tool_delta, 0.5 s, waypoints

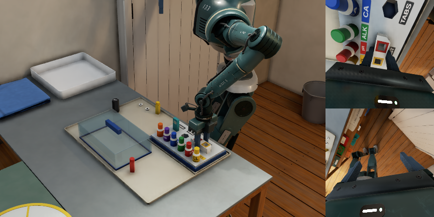R -7 635 2005, 0 100 0, -3 0 100, 110. L 156 938 1256, 0 100 0, 77 0 64, 35. Base. Camera 985, 0 53 85, 100 0 0

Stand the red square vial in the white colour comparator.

R500500500 L500500479500500500506 B500500500
